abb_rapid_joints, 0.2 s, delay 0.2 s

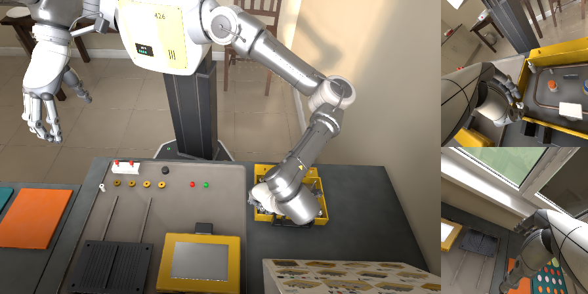R joints 106 40 -66 98 -104 94 -100, 561 38 442, 0 0 -100, 100 0 0, 104, tips 9 -10 133, 25 112 135, 7 113 135, -11 113 131. L joints 19 71 -24 98 107 -98 -104, 444 477 66, 0 0 -100, 60 80 0, 20, tips 16 -32 134, 26 -69 135, 6 -69 135, -11 -44 71. Torso joints 723. Base. Camera 856 467 836, -61 -20 -77, -30 95 0
T_ROB_R: MoveAbsJ [106.2,39.6,-66.2,97.9,-104.0,94.0,-100.2], vmax, fine, tool0;
T_ROB_R: g_MoveTo 103.7;
T_ROB_R: Set_thumb [8.8,-10.0,133.1];
T_ROB_R: Set_index [24.9,112.2,134.9];
T_ROB_R: Set_middle [6.5,112.7,135.3];
T_ROB_R: Set_ring [-11.4,113.1,131.4];
T_ROB_L: MoveAbsJ [18.8,70.5,-23.7,97.8,107.3,-97.6,-104.2], vmax, fine, tool0;
T_ROB_L: g_MoveTo 20.5;
T_ROB_L: Set_thumb [15.5,-32.3,134.4];
T_ROB_L: Set_index [26.2,-69.0,135.5];
T_ROB_L: Set_middle [6.4,-68.9,135.0];
T_ROB_L: Set_ring [-10.8,-43.6,70.9];
Set_torso [722.7];
Set_base [0.0,0.0,0.0];

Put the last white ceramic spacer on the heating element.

T_ROB_R: MoveAbsJ [106.2,39.7,-66.2,97.9,-104.0,94.0,-100.2], vmax, fine, tool0;
T_ROB_L: MoveAbsJ [19.5,72.3,-22.0,101.5,110.1,-97.5,-99.2], vmax, fine, tool0;
T_ROB_L: g_MoveTo 21.2;
T_ROB_L: Set_thumb [15.4,-31.6,134.5];
T_ROB_L: Set_index [26.2,-69.6,135.5];
T_ROB_L: Set_middle [6.3,-69.2,135.0];
T_ROB_L: Set_ring [-10.8,-43.7,71.2];
Set_base [0.0,0.1,0.0];
